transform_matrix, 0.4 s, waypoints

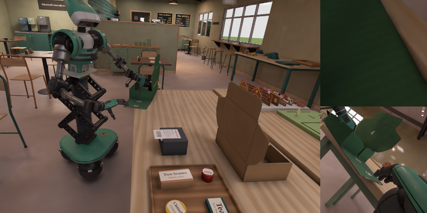R 484 -358 800, 44 47 -77, 41 66 63, 96, tips 15 -12 123, 21 106 124, 4 106 126, -13 107 121, -28 104 102. L 578 102 841, 76 49 -43, -54 84 3, 0, tips 12 -35 124, 17 -47 124, 4 -48 124, -10 -43 56, -22 -42 51. Base. Camera 934 -1396 1315, -16 91 -39, 98 20 5
right matrix: -0.800 0.410 0.437 0.484 0.592 0.658 0.466 -0.358 -0.097 0.631 -0.769 0.800; gripper: 0.096; thumb: 0.015 -0.012 0.123; index: 0.021 0.106 0.124; middle: 0.004 0.106 0.126; ring: -0.013 0.107 0.121; little: -0.028 0.104 0.102
left matrix: -0.374 -0.536 0.757 0.578 -0.210 0.844 0.494 0.102 -0.903 0.026 -0.428 0.841; gripper: 0.000; thumb: 0.012 -0.035 0.124; index: 0.017 -0.047 0.124; middle: 0.004 -0.048 0.124; ring: -0.010 -0.043 0.056; little: -0.022 -0.042 0.051
base: 0.000 0.000 0.000

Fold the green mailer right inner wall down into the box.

right matrix: -0.797 0.389 0.462 0.485 0.596 0.629 0.499 -0.359 -0.097 0.674 -0.733 0.722; index: 0.022 0.106 0.124; little: -0.028 0.105 0.102
left matrix: -0.319 -0.546 0.774 0.578 -0.199 0.838 0.509 0.103 -0.927 0.008 -0.376 0.833; thumb: 0.018 -0.062 0.113; index: 0.020 -0.035 0.119; middle: 0.005 -0.041 0.119; ring: -0.010 -0.043 0.055; little: -0.021 -0.042 0.051
